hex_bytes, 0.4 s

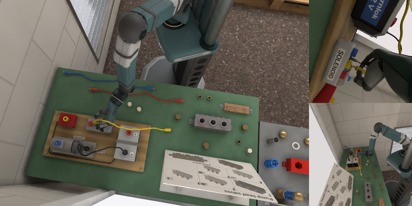R -278 1078 229, -91 27 -31, 28 -14 -95, 1, tips 18 35 106, 19 57 107, 6 45 62. Base. Camera 1174, 1 96 30, 100 -1 0

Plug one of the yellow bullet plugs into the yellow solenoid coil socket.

7F380D7F87C86E57AEFFF800800800800800800800800800800800800
